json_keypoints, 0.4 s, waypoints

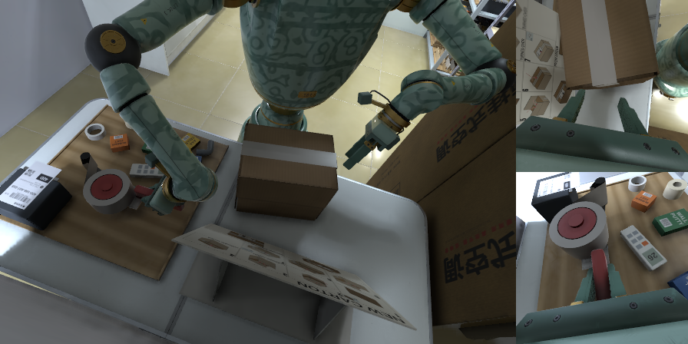R 391 -485 76, -35 -59 -73, -87 49 1, 22. L 427 23 206, 14 -48 -87, -71 56 -42, 60. Base. Camera 771 -352 723, -53 21 -82, 20 97 12
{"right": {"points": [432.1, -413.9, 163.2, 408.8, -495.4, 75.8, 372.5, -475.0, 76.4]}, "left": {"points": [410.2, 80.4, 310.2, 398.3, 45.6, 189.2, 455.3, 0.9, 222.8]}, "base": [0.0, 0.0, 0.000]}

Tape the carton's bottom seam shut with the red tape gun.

{"right": {"points": [432.2, -412.6, 123.0, 399.2, -490.9, 37.6, 381.2, -480.7, 37.7]}, "left": {"points": [435.9, 119.1, 240.4, 387.2, 43.4, 151.6, 460.9, 17.9, 168.8]}, "base": [0.0, 0.1, 0.000]}
